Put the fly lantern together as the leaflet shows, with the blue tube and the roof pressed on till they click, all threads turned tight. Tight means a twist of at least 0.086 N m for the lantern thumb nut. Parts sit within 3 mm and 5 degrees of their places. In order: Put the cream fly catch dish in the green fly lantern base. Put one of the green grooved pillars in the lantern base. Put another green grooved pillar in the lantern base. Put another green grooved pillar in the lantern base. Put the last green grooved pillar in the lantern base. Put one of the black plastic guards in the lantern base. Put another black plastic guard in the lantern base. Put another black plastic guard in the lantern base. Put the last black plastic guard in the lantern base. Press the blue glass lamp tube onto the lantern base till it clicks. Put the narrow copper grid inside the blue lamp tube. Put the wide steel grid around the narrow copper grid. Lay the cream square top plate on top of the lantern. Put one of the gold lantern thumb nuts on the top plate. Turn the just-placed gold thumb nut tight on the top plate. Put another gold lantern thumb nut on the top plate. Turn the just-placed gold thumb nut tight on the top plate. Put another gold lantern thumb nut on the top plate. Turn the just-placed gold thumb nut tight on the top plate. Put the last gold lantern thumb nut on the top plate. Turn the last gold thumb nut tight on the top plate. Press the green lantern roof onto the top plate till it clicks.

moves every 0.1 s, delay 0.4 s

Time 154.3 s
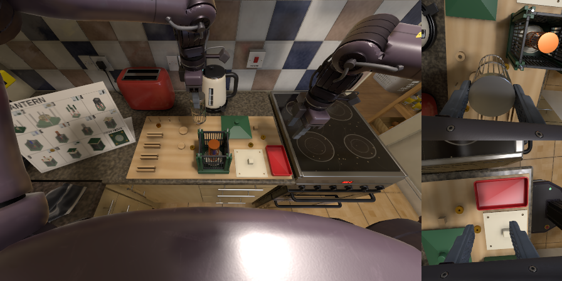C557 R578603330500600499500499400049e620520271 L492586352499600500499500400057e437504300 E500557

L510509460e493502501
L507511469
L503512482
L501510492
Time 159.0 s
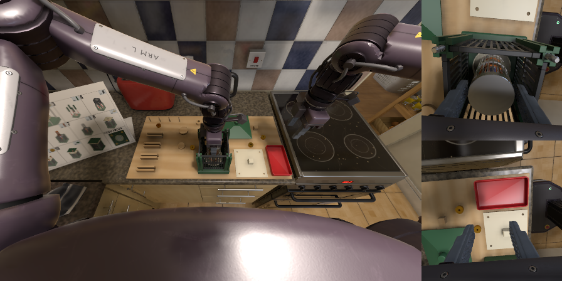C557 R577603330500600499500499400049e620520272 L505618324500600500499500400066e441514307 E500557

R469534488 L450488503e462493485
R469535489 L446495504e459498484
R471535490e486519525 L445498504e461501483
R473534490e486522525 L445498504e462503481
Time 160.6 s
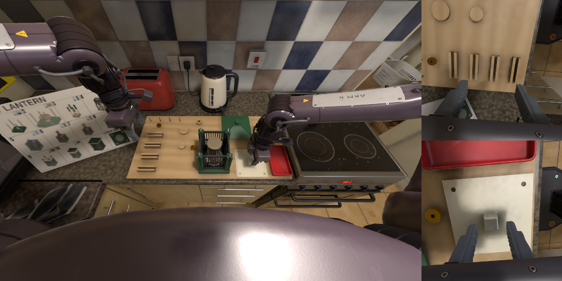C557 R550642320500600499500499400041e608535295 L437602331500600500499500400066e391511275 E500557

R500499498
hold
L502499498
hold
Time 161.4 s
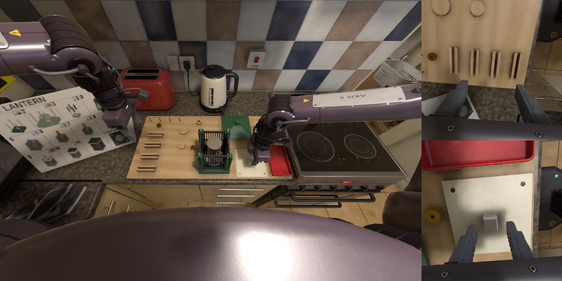C557 R550642320500600499499499400041e608535295 L435602331500600500499500400066e390511274 E500557

R500504500
R499509500501500500500e499512503
R500514499e500518503
R500517499e498517504
R500514499e497509504
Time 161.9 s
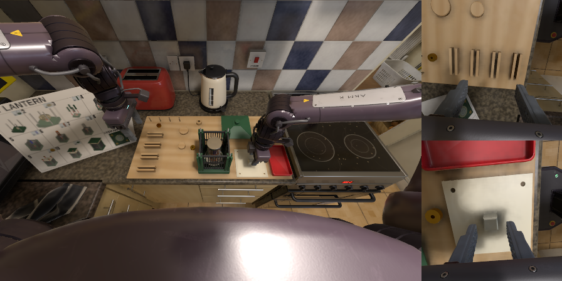C557 R550642320500600499499499400041e608535295 L435602331500600500499500400066e391511275 E500557

R500509499e497505503
hold
hold
R500499499500500500475
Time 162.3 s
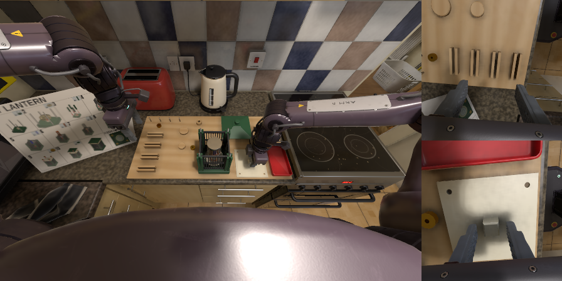C557 R549648320500600500499500400041e608541296 L435603331500600500499500400066e391511275 E500557

hold
hold
hold
hold
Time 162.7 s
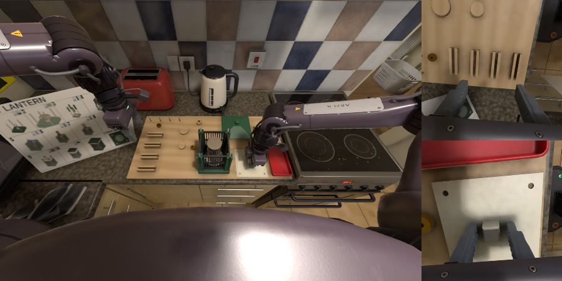C557 R549650320500600500499500400041e608542296 L435603331500600500499500400066e391511275 E500557

hold
hold
hold
R501499499500500500490
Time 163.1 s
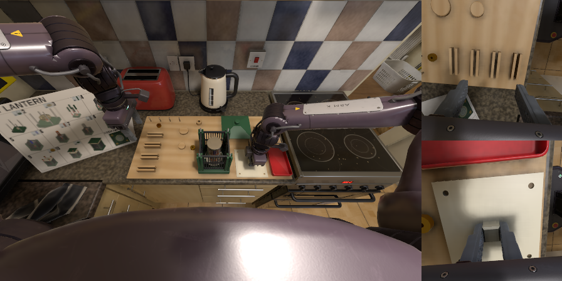C557 R549650320500600500499500400022e608542296 L435602331500600500499500400066e390511275 E500557

hold
R500494499
R500487499
R500475499
R500464498
R501455499 L500499498
R501450499e504477490
R498448499e501474491
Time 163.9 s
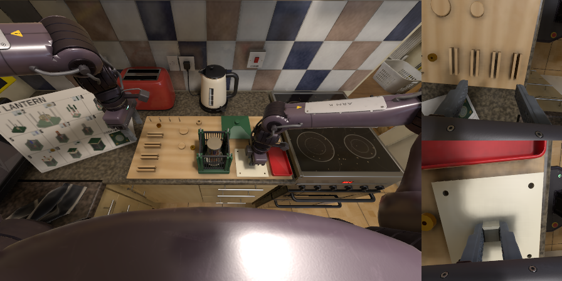C557 R549648320500600500499500400021e608541295 L435603331500600500499500400066e390511274 E500557

R495449500e496468492
R488451500e488462495
R479454501e480462500
R468461502e470462505
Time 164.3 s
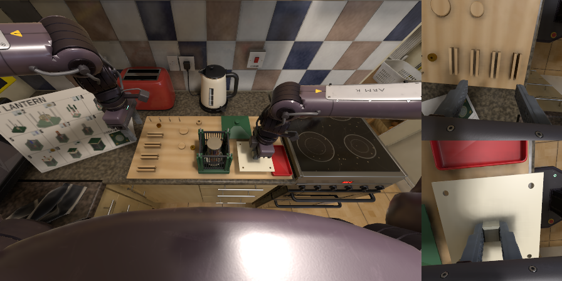C557 R549629320500600500499500400021e611532291 L435602331500600500499500400066e390511274 E500557

R459469502e464469510
R454478503e461481516
R451486503e459490519
R451494503e457495520
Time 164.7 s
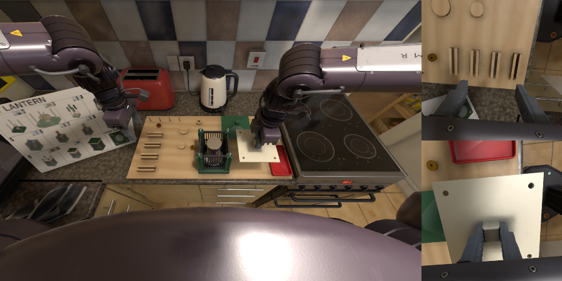C557 R544607321500600500499500400021e607517288 L435602331500600500499500400066e390511275 E500557

R454501502
R464511501
R476518501
R489518500
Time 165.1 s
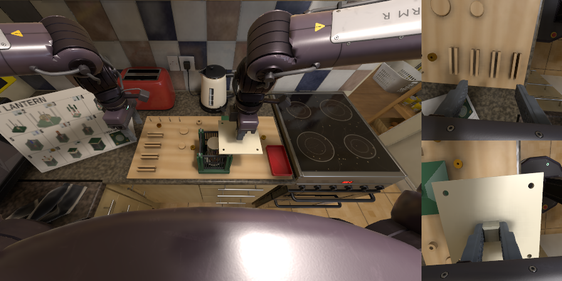C557 R524597323500600500499500400021e590507294 L435602331500600500499500400066e391511275 E500557

R499513499
R502506499
hold
hold
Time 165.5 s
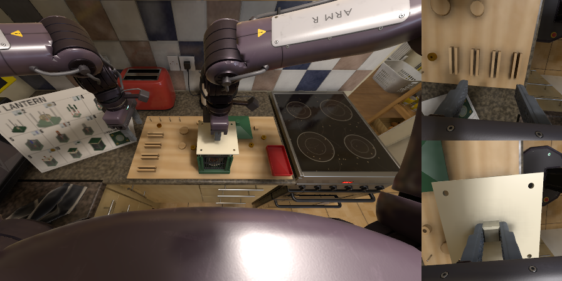C557 R508602324500600500499500400021e576509302 L435603331500600500499500400066e391511275 E500557

hold
R501500499
R501501499501499500500
R501502499
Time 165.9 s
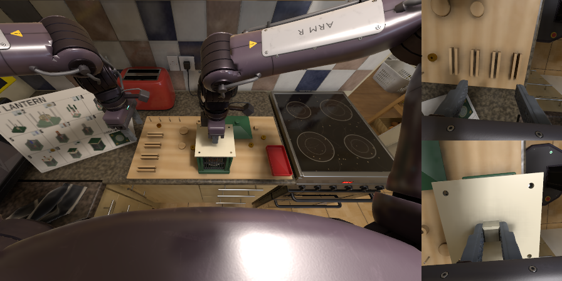C557 R507605324500600500499500400021e574511303 L435602331500600500499500400066e391511274 E500557

R501503499
R501504498
R501504498
R501503499
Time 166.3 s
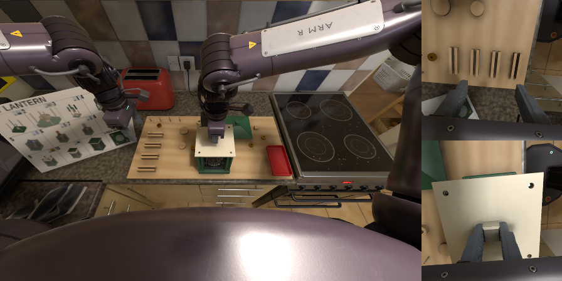C557 R507606324500600500500500400021e575511303 L435603331500600500499500400066e391511274 E500557

hold
hold
hold
R501502498
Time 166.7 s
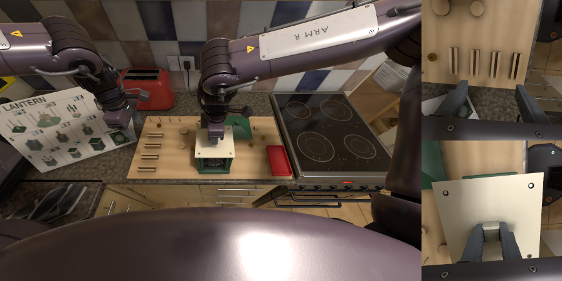C557 R507608324500600501500501400021e574512304 L435603331500600500499500400066e391511274 E500557

R501504499
R501505499
R501505498500500500512
R501503498
hold
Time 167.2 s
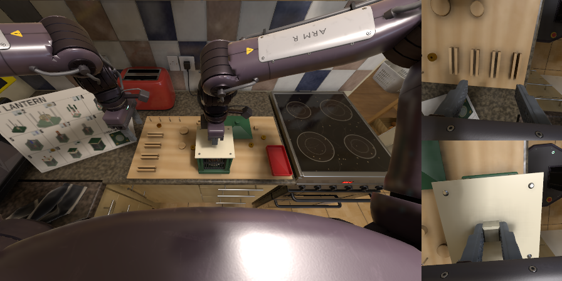C557 R507609324500600501500501400021e574512304 L435603331500600500499500400066e391511275 E500557

hold
R501500499
hold
hold
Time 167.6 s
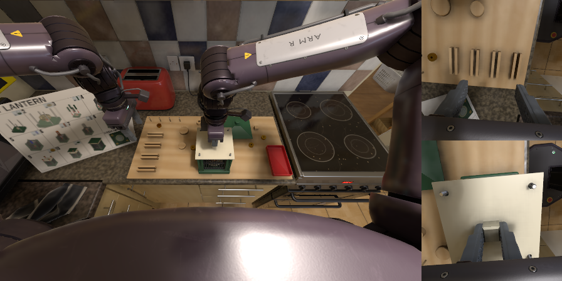C557 R507611324500600500500500400021e574513305 L435603331500600500499500400066e391511274 E500557

hold
R501494498
R502488499500499501505e501492495
R505482499500495501500
R510480500500490500500
R523486503500480500500
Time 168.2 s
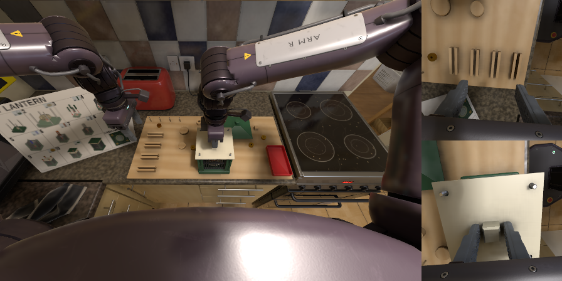C557 R507611324500600501500501400033e574513305 L435603331500600500499500400066e391511274 E500557

R536496506500469500500
R543503508500463500500
R545507509500461499500e524496487
R544512510500461499500e520497488
